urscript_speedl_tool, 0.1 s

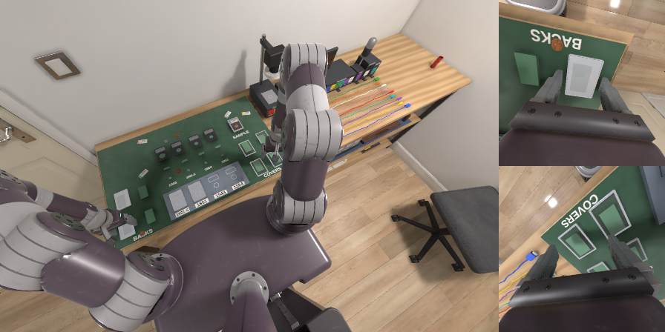R 114 766 435, 0 100 0, -100 0 0, 94. L -506 811 130, 0 100 0, -89 0 -46, 70. Base. Head -27 63. Camera 1647, 0 89 45, 100 0 0

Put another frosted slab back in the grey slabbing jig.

speedl(in_tool([0.000, 0.000, 0.000, 0.00, 0.00, 0.00]), a=5) # right
rq_move(0) # right
speedl(in_tool([0.000, 0.000, 0.009, 0.00, 0.00, 0.00]), a=5) # left
rq_move(66) # left
set_base([0.000, 0.000, 0.00])
set_head([0.00, 0.00])
